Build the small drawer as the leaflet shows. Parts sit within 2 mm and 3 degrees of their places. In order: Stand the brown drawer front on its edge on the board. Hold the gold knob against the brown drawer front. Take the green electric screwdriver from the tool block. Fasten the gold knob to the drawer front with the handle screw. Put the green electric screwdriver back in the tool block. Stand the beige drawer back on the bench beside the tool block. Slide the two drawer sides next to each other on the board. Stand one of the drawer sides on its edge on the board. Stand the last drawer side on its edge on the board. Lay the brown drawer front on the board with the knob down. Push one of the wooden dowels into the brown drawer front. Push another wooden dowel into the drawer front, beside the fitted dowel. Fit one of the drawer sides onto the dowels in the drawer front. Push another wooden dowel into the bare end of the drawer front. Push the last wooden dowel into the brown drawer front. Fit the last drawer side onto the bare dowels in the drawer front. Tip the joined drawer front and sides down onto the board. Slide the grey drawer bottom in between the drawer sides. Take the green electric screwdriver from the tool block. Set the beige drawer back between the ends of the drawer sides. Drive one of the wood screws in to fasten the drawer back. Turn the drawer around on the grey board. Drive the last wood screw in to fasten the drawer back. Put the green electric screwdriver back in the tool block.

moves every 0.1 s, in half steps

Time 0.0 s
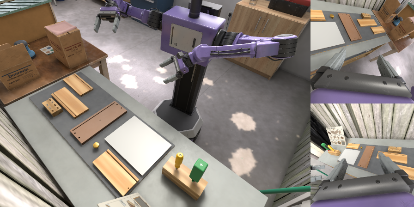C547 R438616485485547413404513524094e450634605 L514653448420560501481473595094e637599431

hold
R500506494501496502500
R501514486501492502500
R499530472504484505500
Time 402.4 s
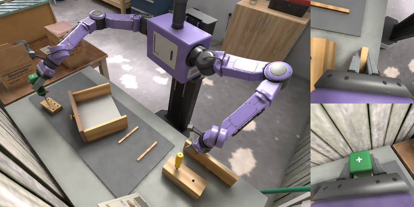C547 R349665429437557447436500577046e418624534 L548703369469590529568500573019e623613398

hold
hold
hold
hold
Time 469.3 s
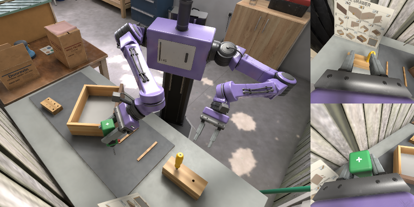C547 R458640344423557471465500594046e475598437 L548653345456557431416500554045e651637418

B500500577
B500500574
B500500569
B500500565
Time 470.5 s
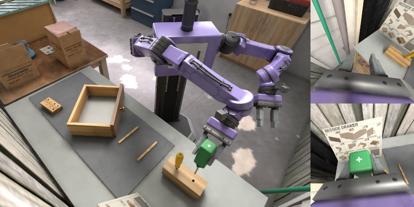C547 R540640322445557439425500566046e510598414 L620653366493557418400500508045e676637475

hold
hold
hold
hold
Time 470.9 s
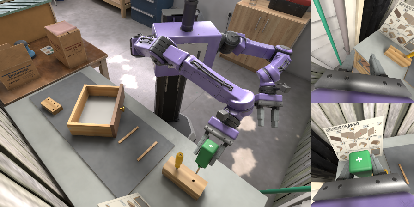C547 R542640322446557438424500566046e510598413 L620653366493557418400500508045e676637476

hold
R502508502
R502522502500498500500
R504544504498496500500
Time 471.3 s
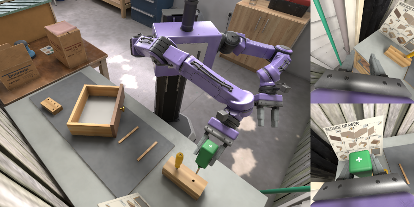C547 R542641323446557438424500565046e510599413 L620653366493557418400500508045e676637476

R504560504498496500500
R504566504500496500500
R504562504500496500500
R504550502
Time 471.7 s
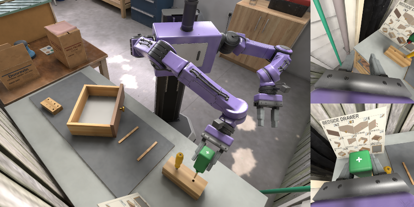C547 R542653323448556436423500563046e509602411 L620653366493557418400500508045e676637476

R502540502
R500530502
R500528502
R500532502
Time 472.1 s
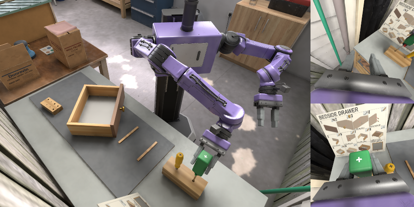C547 R543660323448556436422500563046e509605410 L620653366493557418400500508045e676637476

R500538502
R500548502
R500554502
R500550500
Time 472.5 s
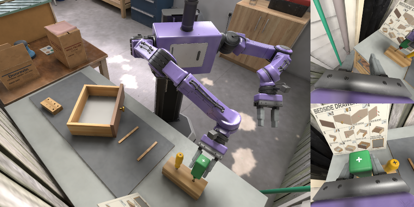C547 R543669323448556436422500563046e510609409 L620653366493557418400500508045e676637476

R500538502
R500524502
R500510502
R500504502
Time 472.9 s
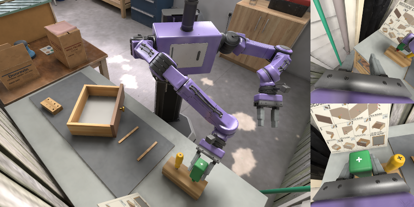C547 R543674323448556436422500563046e510613408 L620653366493557418400500508045e676637476

hold
hold
hold
R500498502500500500504
hold
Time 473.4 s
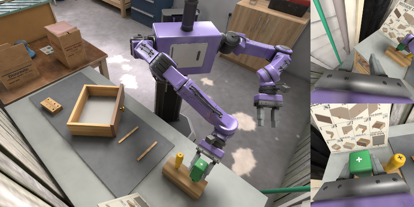C547 R543675323448556436422501563046e511613408 L620653366493557418400500508045e676637476

R500498500500500500529
hold
hold
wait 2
R500500502
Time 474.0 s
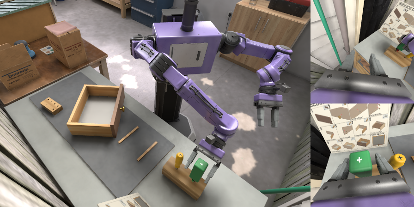C547 R543674323448556436422501563075e511613408 L620653366493557418400500508045e676637476

R502498504
R508488514
R520476526
R534462544
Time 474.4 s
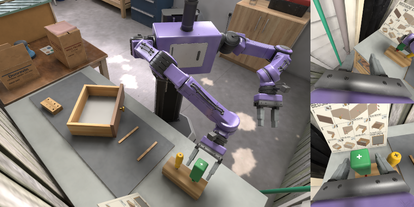C547 R545672326448556435422501563075e511611409 L620653366493557418400500508045e676637476

R546450556
R552444566
R554440568
R552442566
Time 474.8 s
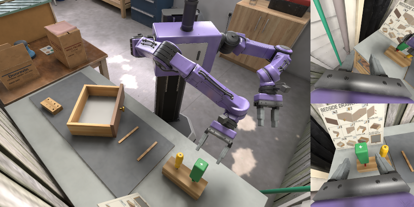C547 R555662338448556435422501563075e514603413 L621653366493557418400500508045e676637476

R548446562
R538458548
R526470534
R514484518
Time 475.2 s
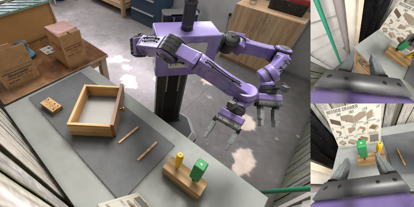C547 R561654346448556435422501563075e518598418 L621653366493557418400500508045e676637476

hold
hold
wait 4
R500502498
hold
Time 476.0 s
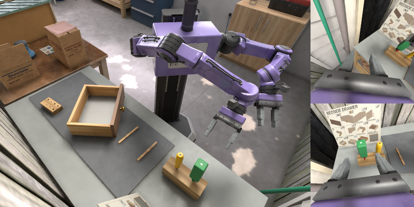C547 R562654347448556436422501563075e519597418 L620653366493557418400500508045e676637476

hold
hold
hold
hold
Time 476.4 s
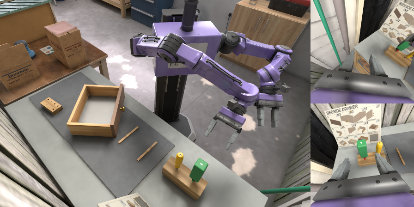C547 R562654346448556436422501563075e519598418 L621653366493557418400500508045e676637476

hold
hold
hold
hold
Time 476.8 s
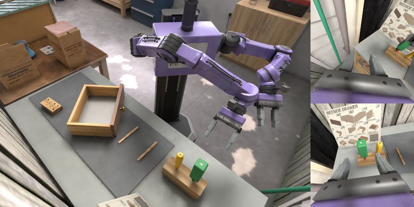C547 R562654346448556436422501563075e519598418 L621653366493557418400500508045e676637476

done
